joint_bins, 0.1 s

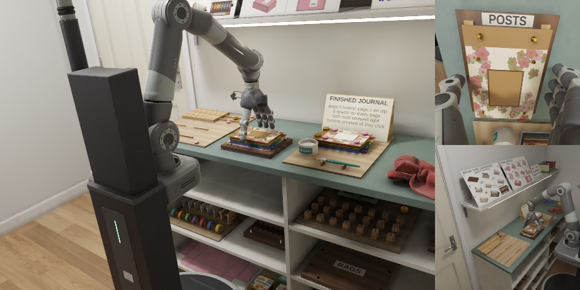R joints 7 14 -3 115 -16 60 -26, 516 -82 891, 0 -1 -100, 100 -1 0, 152, tips 0 -89 176, 30 86 178, 0 86 178, -30 86 178. Torso joints 632. Base. Camera -722 -909 1435, 71 60 -37, 61 -79 -11

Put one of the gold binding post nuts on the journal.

128 126 128 126 126 133 126 254 128 128 128 128 128 128 128 128 128 128 128 128 128 128 128 128
